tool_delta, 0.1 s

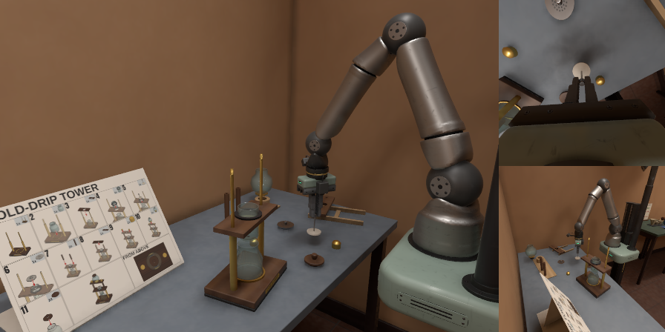R 206 444 1052, 0 100 0, 94 0 34, 10. Base. Camera 550, 0 27 96, 100 0 0

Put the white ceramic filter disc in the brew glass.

R472477475500500503490 B500500500
